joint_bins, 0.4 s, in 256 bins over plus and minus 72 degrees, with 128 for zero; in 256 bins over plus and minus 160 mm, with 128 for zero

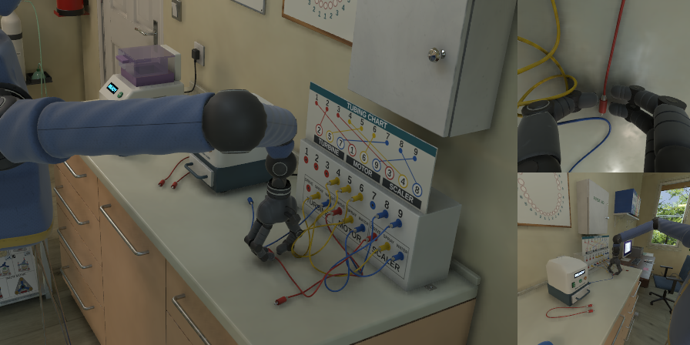R joints 113 45 -126 112 -67 8 -38, 704 -297 912, -1 0 -100, -98 -20 1, 17, tips 0 -20 158, 15 19 160, -15 19 160. Torso joints 687. Base. Camera 79 -1747 1909, 33 84 -44, 94 -34 5

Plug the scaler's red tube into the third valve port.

127 128 128 128 129 127 128 30 128 128 128 128 128 128 128 128 128 127 128 128 128
